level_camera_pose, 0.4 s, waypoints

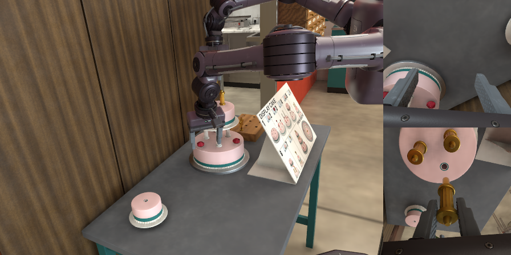R 62 315 1169, -5 97 -25, 98 0 -21, 25. L 3 458 903, -6 97 25, -97 0 -23, 77. Base. Camera 696, -4 40 91, 100 10 0
R515579542495597475598500479025 L501615476494597525403500477077 B500500500

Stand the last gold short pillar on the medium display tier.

R515591541494597475598500479012
